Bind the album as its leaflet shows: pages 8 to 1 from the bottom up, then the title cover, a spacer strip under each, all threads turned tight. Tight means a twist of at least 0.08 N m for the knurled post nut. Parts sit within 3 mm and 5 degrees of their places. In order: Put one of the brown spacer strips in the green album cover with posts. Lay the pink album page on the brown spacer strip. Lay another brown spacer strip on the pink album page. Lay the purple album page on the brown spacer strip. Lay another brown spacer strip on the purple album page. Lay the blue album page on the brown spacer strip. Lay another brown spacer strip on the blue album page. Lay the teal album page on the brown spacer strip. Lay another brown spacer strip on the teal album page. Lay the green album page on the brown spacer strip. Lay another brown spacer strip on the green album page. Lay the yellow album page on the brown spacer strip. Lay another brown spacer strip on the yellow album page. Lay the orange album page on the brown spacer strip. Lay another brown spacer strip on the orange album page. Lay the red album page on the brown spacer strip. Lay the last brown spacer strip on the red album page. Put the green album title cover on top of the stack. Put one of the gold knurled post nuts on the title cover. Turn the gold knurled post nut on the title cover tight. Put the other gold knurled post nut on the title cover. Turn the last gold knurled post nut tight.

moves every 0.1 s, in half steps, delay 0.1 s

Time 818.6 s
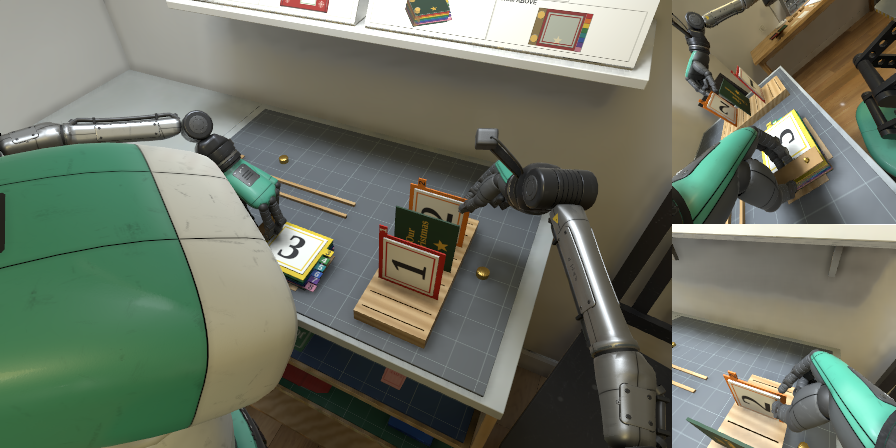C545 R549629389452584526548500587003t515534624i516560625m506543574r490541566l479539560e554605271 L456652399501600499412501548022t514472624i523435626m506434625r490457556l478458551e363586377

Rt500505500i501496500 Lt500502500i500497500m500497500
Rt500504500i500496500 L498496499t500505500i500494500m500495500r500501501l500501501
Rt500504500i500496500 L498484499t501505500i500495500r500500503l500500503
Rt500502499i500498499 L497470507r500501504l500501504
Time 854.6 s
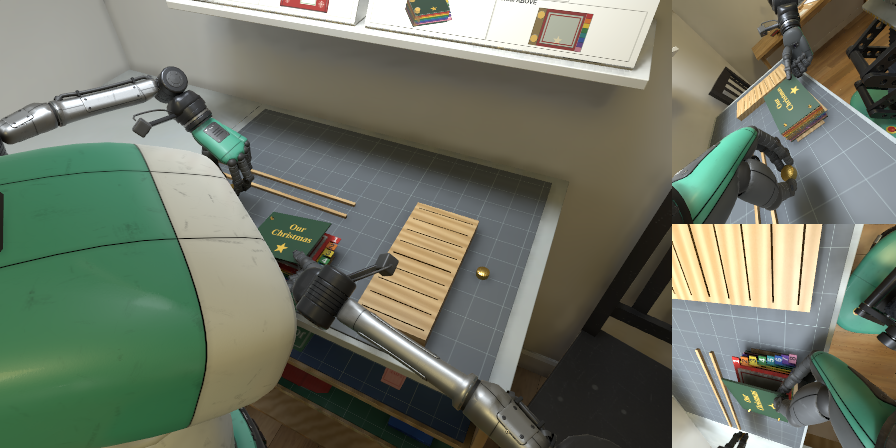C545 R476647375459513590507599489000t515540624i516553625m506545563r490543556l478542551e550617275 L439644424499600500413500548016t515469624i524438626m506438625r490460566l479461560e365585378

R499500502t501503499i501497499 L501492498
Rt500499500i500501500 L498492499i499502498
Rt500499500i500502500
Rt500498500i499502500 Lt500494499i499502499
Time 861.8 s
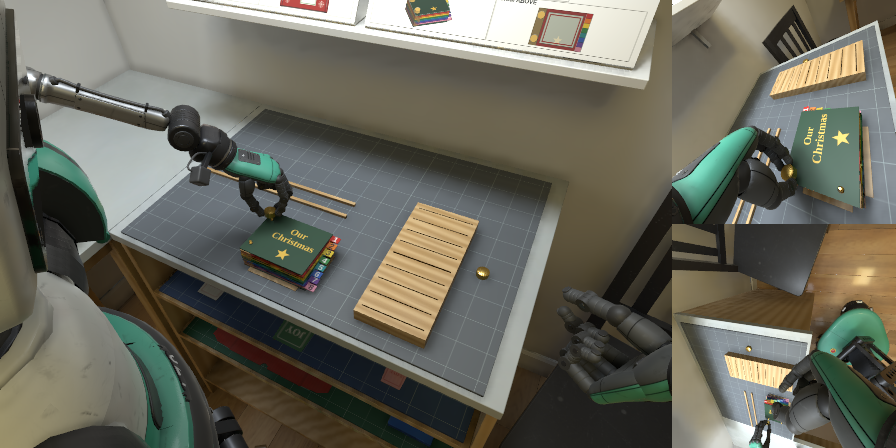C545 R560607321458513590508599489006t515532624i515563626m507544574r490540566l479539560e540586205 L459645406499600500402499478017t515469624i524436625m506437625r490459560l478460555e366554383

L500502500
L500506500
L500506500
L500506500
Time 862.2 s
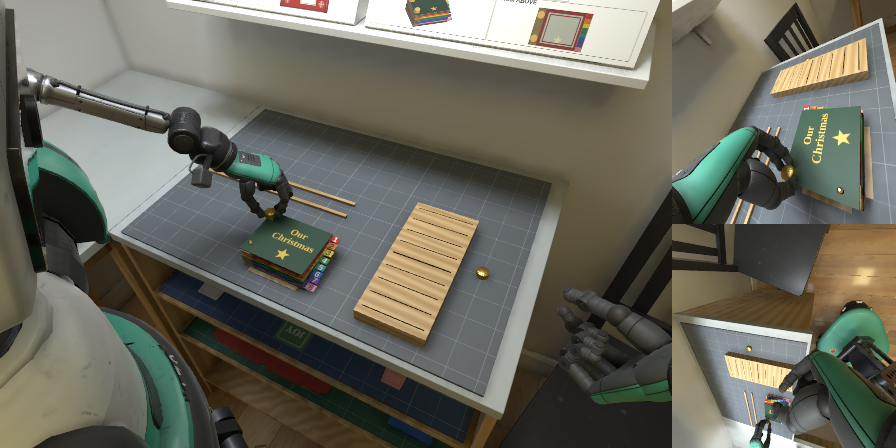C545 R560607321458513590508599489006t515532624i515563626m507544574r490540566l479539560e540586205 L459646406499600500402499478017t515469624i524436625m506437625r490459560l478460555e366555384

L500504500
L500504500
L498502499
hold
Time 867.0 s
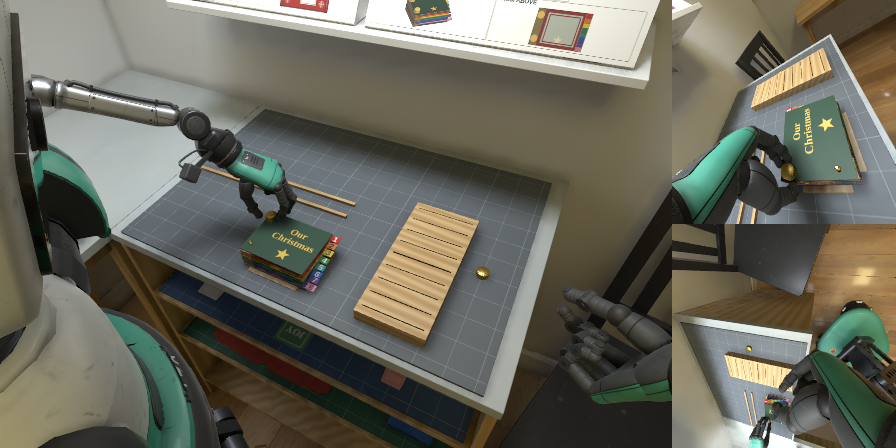C545 R560607321458513590508599489006t515532624i515563626m507544574r490540566l479539560e540586205 L459648407499600500400499502027t515475624i524433625m506432625r490460565l479461559e367561385

L502498496501466498500i500499500m500504500
L501498498498502499500t500497500i499498500m500503500
L499500502500534500500i499502500m500501500
L500502504500556500500t500494499i499506499m500503499r500500498l500500498
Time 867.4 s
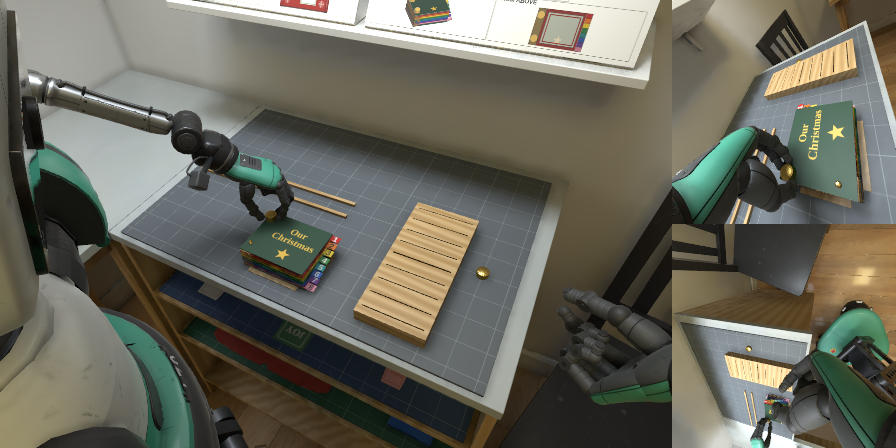C545 R560607321458513590508599489006t515532624i515563626m507544574r490540566l479539560e540586205 L459648407499600501400499494020t516470624i524434625m506436625r490460565l479461559e367557385

L501500503500568500500t500490497i499508498m500505498r500500497
L500498500500576500500t500492497m500504498l501500497
L500498500500590500500t501491497r500500497
L502498501500604500500r500500497l501499498
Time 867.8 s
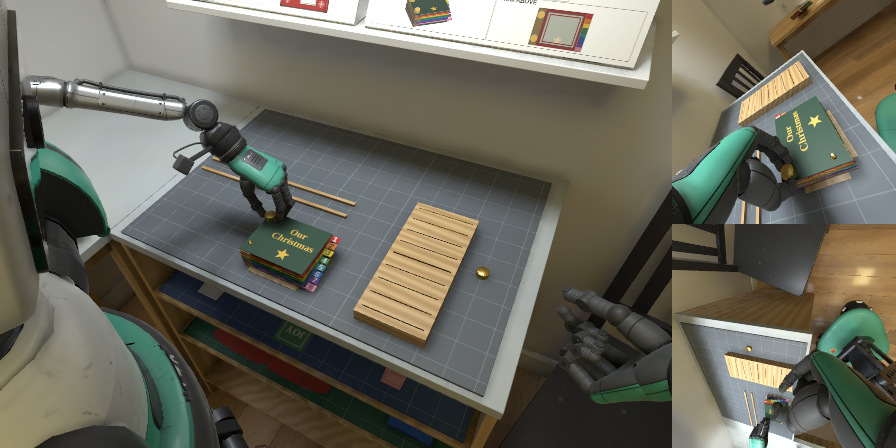C545 R560607321458513590508599489006t515532624i515563626m507544574r490540566l479539560e540586205 L459648407499600500408499539016t515468623i523436625m506438624r490460563l479461557e369564387

L502498501500612500500t501493498m500502499l500500498
L500498500499614502500t501492497r500500497l500500498
L500498500499614502500l500500498
L500498500501614503500t501490497i499507498m500503499r500499497l500499498e588550522
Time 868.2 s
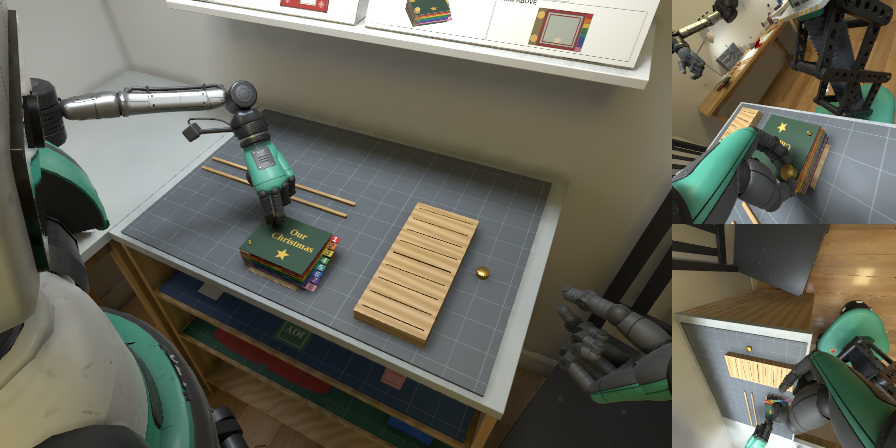C545 R560607321458513590508599489006t515532624i515563626m507544574r490540566l479539560e540586205 L460648407500600499465501594016t516468623i523436625m506438624r490460560l479461554e381581394

L500498500502614501500t501491498l500499498
L500498500502612501500t501492498i500506499
L500498500501592503500t500497500i500502500m500501500r500500501l500501500
L500498500503566503500t500501500i500499500m500499500r500501501l500501501e536498506
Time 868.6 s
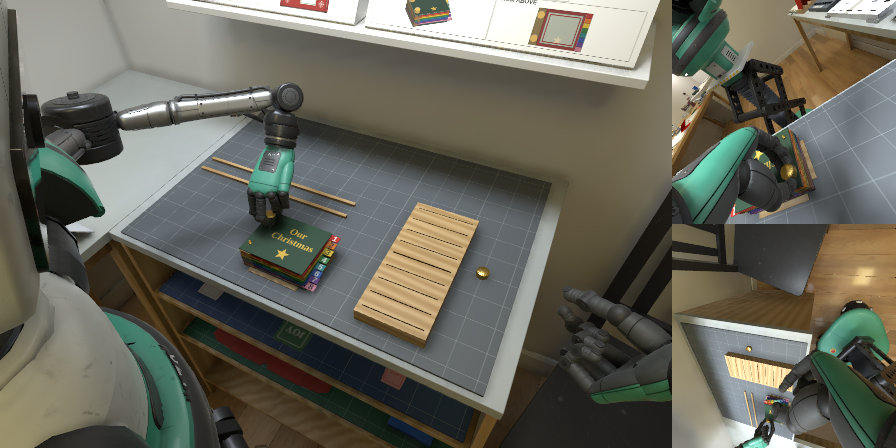C545 R560607321458513590508599489006t515532624i515563626m507544574r490540566l479539560e540586205 L460648407500600498544501590016t516468623i524437625m506438624r490459557l479460552e398589397

L499498502504518502500i499499500m500498500
L499498502502470501500t500502499i500498499m500498499
R498498499 L497500501500426500500m500498500e462484497
L497502501500400500500i500498500m500499500
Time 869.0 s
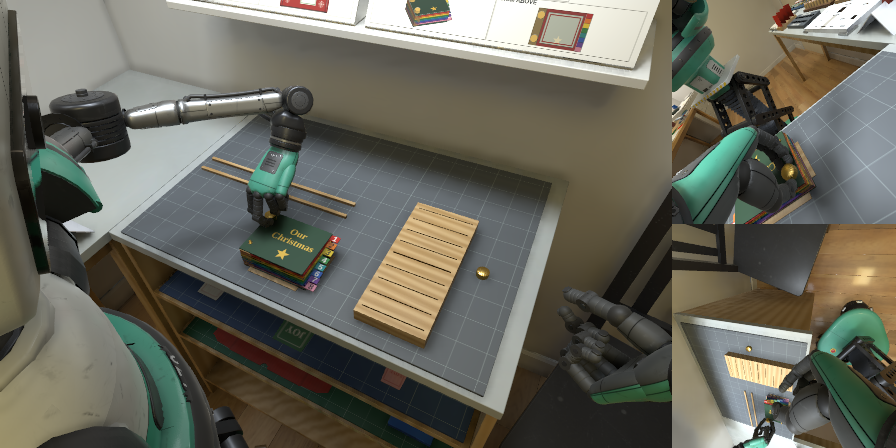C545 R560607321458513590508599489006t515532624i515563626m507544574r490540566l479539560e540586205 L460648407499600500546501589020t515470623i524435625m506436624r491460558l478461553e401589398

L496500500500388500500t500501500m500498500r500500501l501500501
L496500498501386498500m500498500r500500502l501500502
L498498499501386498500t500502501m500498500
L498498499501386498500t500503501i500499500m500498501r500500502
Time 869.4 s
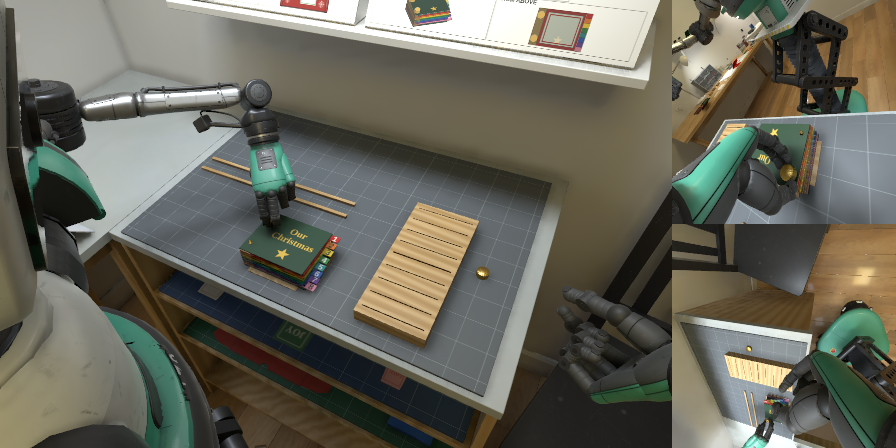C545 R560607321458513590508599489006t515532624i515563626m507544574r490540566l479539560e540586205 L459648407499600500468500595023t515471623i523433625m506434624r491460560l479461554e387583396

L498498499501386498500r500500502l500500502
L498500499501386498500
L498500499501398498500m500499500r500500502
L498500499501414498500r500500502l500500502
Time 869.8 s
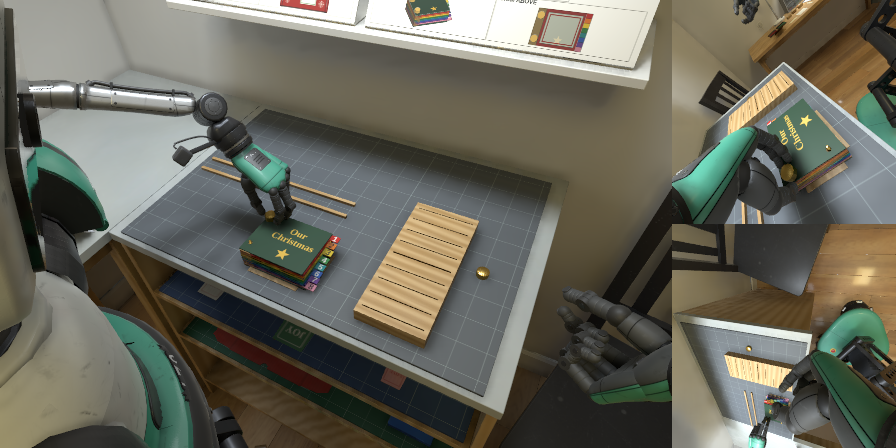C545 R560607321458513590508599489006t515532624i515563626m507544574r490540566l479539560e540586205 L459648407499600501406499534027t515474624i523432625m506432625r491460562l479461556e369565387

L498500499501424498500t500499500i500502500m500502500r499500504l500500503e490438483
L501498498501436498500t500496500i500505500m500504500
L502498494498448499500m500504500
L503496497499470497500i500504500m500504500
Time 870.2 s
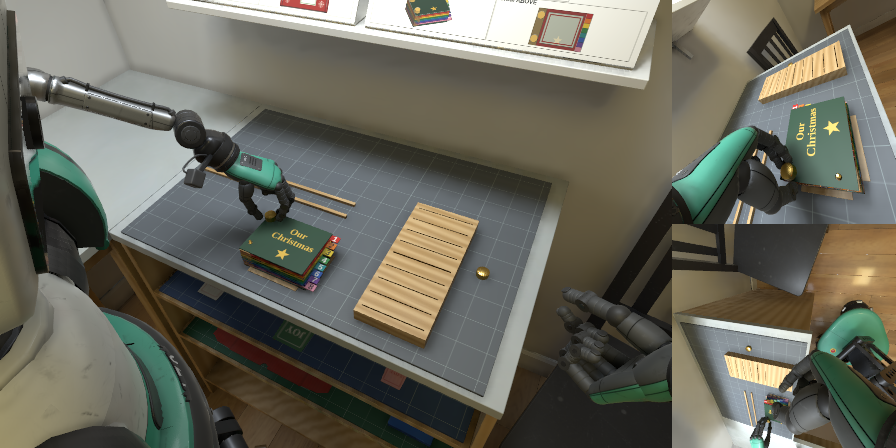C545 R560607321458513590508599489006t515532624i515563626m507544574r490540566l479539560e540586205 L459648407499600501400499491023t515472624i524435625m506435625r490460566l478461559e368556385

L500500500500506500500t500500501i500501500m500500501
L498500504500534500500t500497499i500502499m500501499r500500499
L498500504500554500500t501492498i499504498m500503498r500500497l501500498e491548505
L500500500500568500500t501489497i499507498m500505498
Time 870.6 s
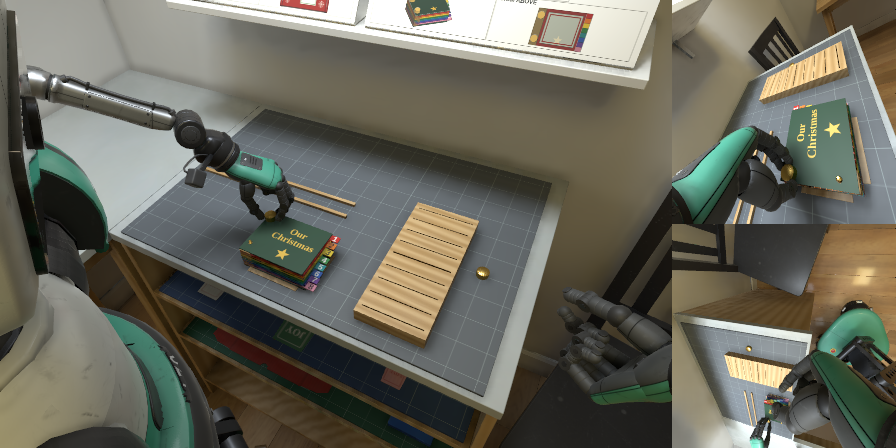C545 R560607320458513590508599489006t515532624i515563626m507544574r490540566l479539560e540586205 L459648407499600500400499498019t515470624i524436625m506437625r490460566l478461559e368555385

L503498499500578500500r500500497l501500497
L502500501500590500500m500504499r500500497
L502498501500604500500t500490497i499507498m500505498l501500498
L500498500500612500500r500500497l500500498
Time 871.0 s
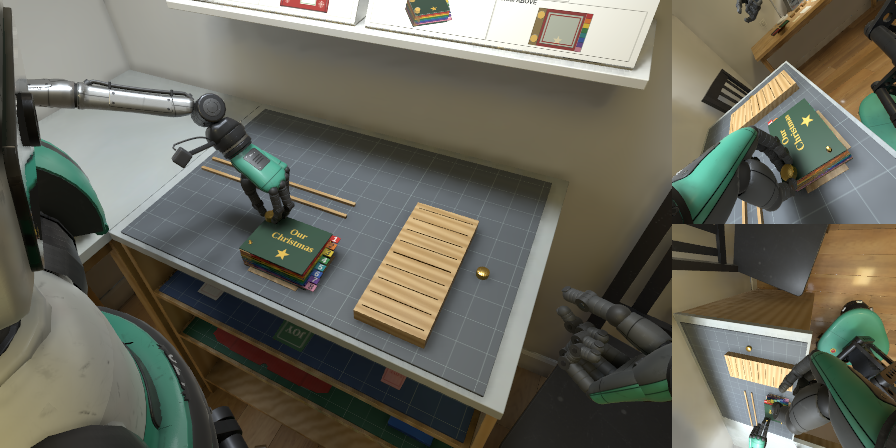C545 R560607321458513590508599489006t515532624i515563626m507544574r490540566l479539560e540586205 L459648407499600500417499556016t516469624i524437625m506438624r490460562l479461556e371567389

L500500500500614500500m500504499l500500498
L502500501499614502500
L502498501501614503500r500499497l500499498
L500498500502614501500e584540516
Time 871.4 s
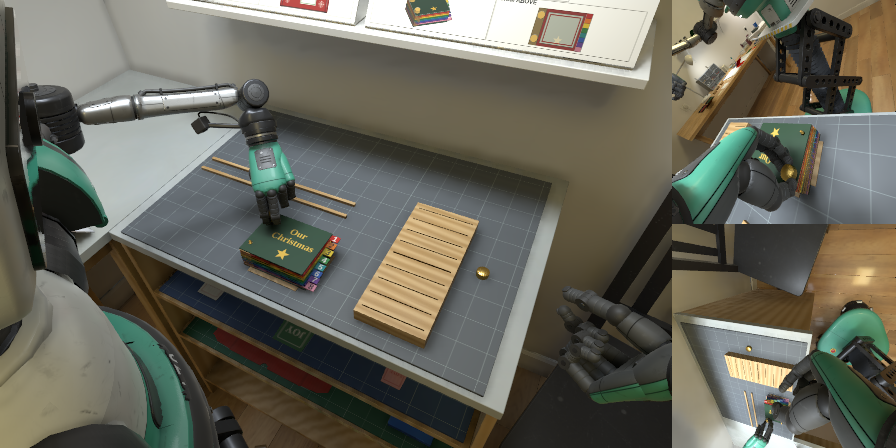C545 R560607321458513590508599489006t515532624i515563626m507544574r490540566l479539560e540586205 L460648407500600499486501599016t516469624i524438625m506439625r490460560l479461554e386584395

L500498500502612501500t500492498i499505499
L502498501503592503500t500497499i500502499m500501499r500500501l500501500
L502498501503568503500t500501500i500499500m500499500l500501501e538496507
L500498500502538501500t500501500i500499500
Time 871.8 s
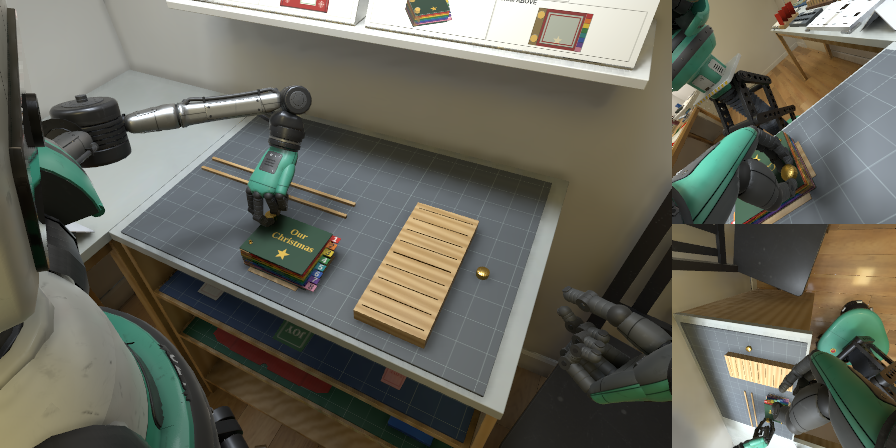C545 R560607321458513590508599489006t515532624i515563626m507544574r490540566l479539560e540586205 L460648407500600499555501584017t516469624i524437625m507438625r490460558l478460553e401591397

L498498499502514501500t500502500i500498500m500498500r500501501
Lt500502500i500498500m500498500
L499500502t500503500i500497500m500497500
L499500502500498500500t500502500i500498500
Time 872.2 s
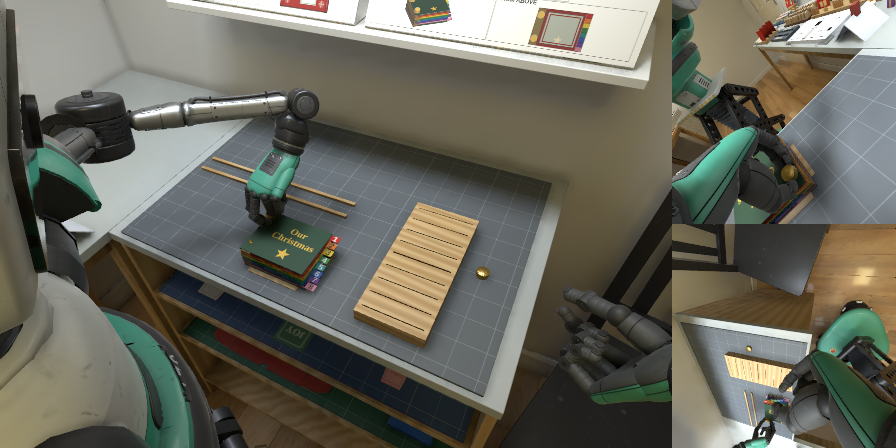C545 R560607321458513590508599489006t515532624i515563626m507544574r490540566l479539560e540586205 L460648407499600500564501577022t516472624i524434625m507436625r490461559l478461554e403590398

L499500502500478500500m500497500r500500502l501500502
L497502501500454500500i500499500r500499504l501501503
L497502501500426500500t499501500m500498500r500500503
L497500501501402498500r500500502l501501502
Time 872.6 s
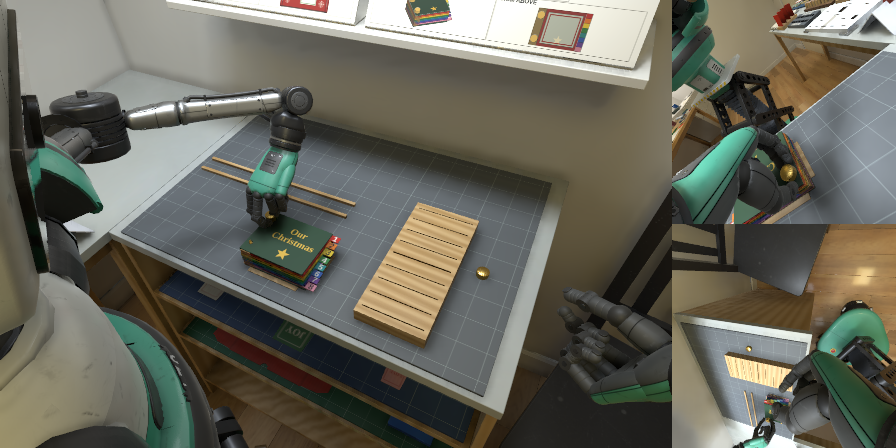C545 R560607321458513590508599489006t515532624i515563626m507544574r490540566l479539560e540586205 L460648407499600499545501589026t516473624i524433625m507433625r490460562l479461556e401589398

L497500501501390498500r500500502l500500502
L498500499500386500500r500500502
L498498499500386500500
L498498499501386498500r500500502l500500501
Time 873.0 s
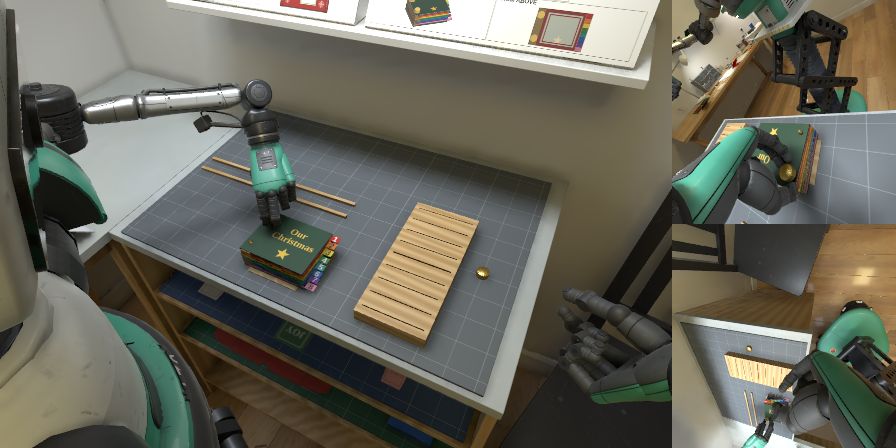C545 R560607321458513590508599489006t515532624i515563626m507544574r490540566l479539560e540586205 L459649407499600500468499595027t515474624i524432625m507432625r490460564l479461558e387584395

L498498499501386498500r500499501l500500501
L498498499501388498500r500499501
L499498497501400498500e451432467
L499500497501414498500
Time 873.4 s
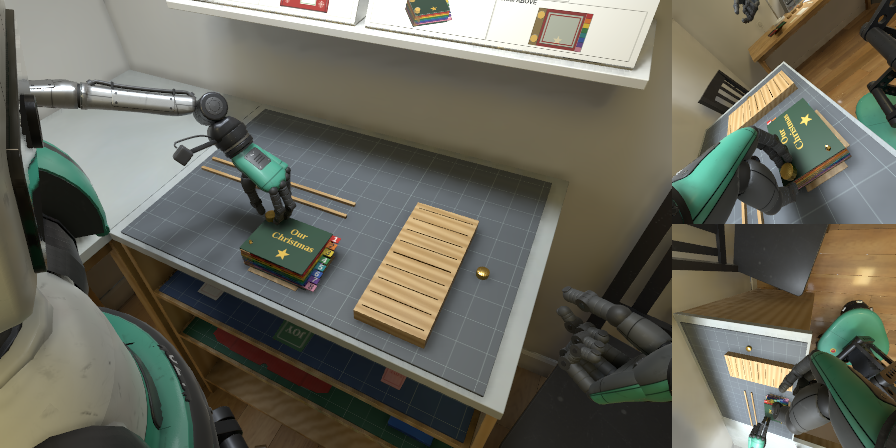C545 R560607321458513590508599489006t515532624i515563626m507544574r490540566l479539560e540586205 L459648407498600500406498534027t515474624i524432625m507432625r490460566l478461559e369565388

L498500499501422498500t500499500i500502500m500502500e488438482
L499500497501436498500t500496500i500505500m500504500
L502500494501450498500m500504500
L503498497499470497500i500499500m500504500
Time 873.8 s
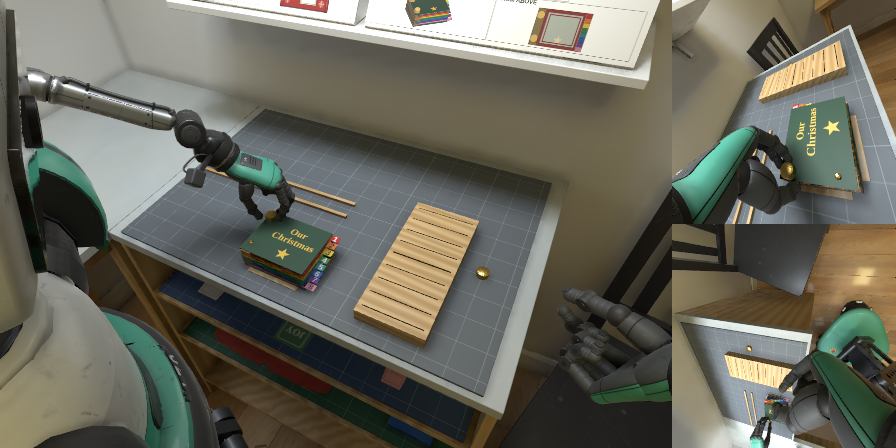C545 R560607321458513590508599489006t515532624i515563626m507544574r490540566l479539560e540586205 L459649407499600501400499490023t515472624i524434625m507435625r490460566l478461559e368556385

L500498500498506499500t500501500i500501500m499500500
L497500503500534500500t500497499i499502499m500501499r500500499l501499500
L499500502500554500500t501493498i499506498m500503498r500500497l501499498e495548507
L500500500500568500500t501489497i499507498m500506498
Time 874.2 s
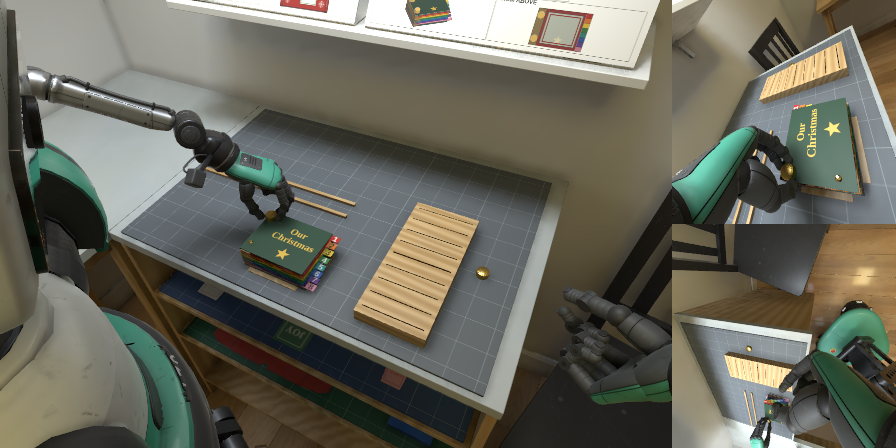C545 R560607321458513590508599489006t515532624i515563626m507544574r490540566l479539560e540586205 L459649407499600500400499498019t515470623i524435625m506436625r490460565l479461559e368555385

L503498499500578500500r500500497l501500497
L500500500500590500500m500504499r500500497
L500498500500604500500t500493498i499505499m500503499l500500498
L500498500500612500500t500491498r500500497l500500498
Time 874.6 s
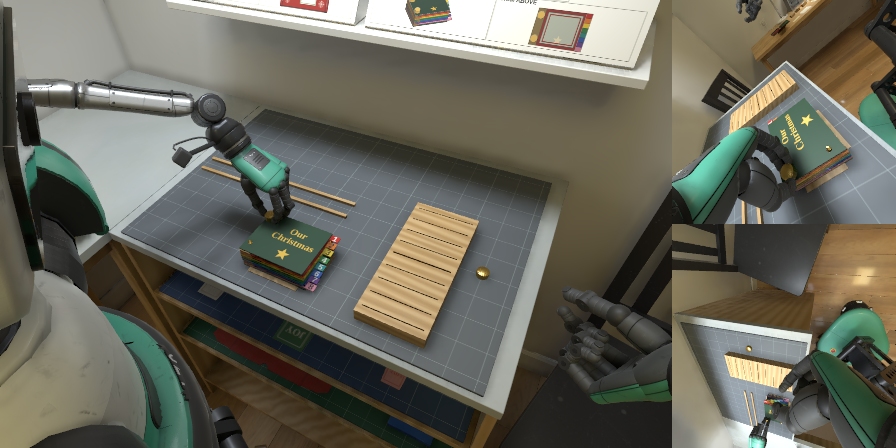C545 R560607321458513590508599489006t515532624i515563626m507544574r490540566l479539560e540586205 L459648407500600500417499556016t515468623i524437625m506438624r490460562l480461556e371567389

L500498500500614500500r500500497l500500498
L500500500499614502500t501490498i499506499m500504499l500499498
L500500500501614503500t501490497r500499497l500499498e588556522
L501500498501614503500
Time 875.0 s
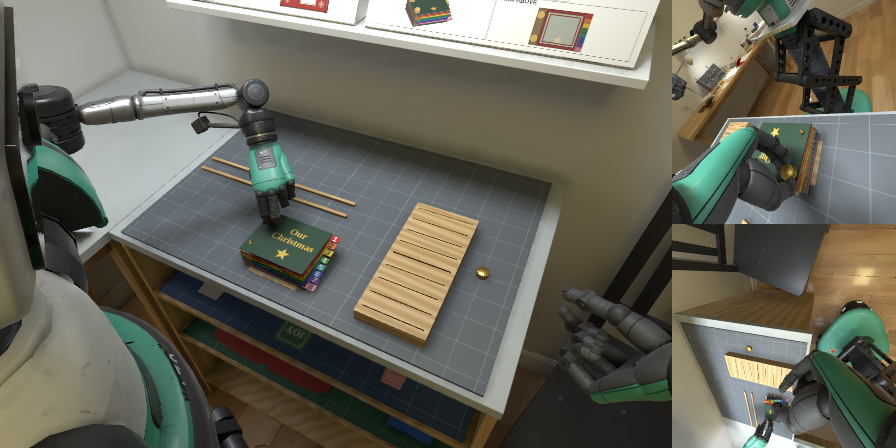C545 R560607321458513590508599489006t515532624i515563626m507544574r490540566l479539560e540586205 L460648407501600499486501599016t515468624i523437625m506437625r491460559l479460553e386584395

L500498500501612503500t500492498l500500499
L500498500501592503500t500497499i500502499m500501499r500500501
L500500500502566501500t500501500i500499500m500499500r500501501l500500501e534494506
L497500501502518501500t500501500m500498500
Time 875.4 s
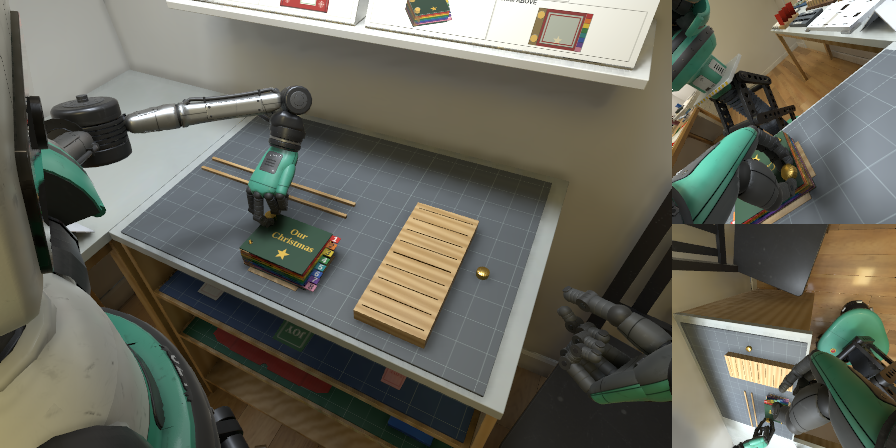C545 R560607321458513590508599489006t515532624i515563626m507544574r490540566l479539560e540586205 L460648407500600499559501581017t515469624i524436625m506437625r491459558l479460552e402590398

L497498501502470501500t500502500i500498500m500498500
L497502501502426501500t500502500i500498500m500498500
L497502501502400501500t500503500i500497500m500497500
L497500501500388500500t500502500
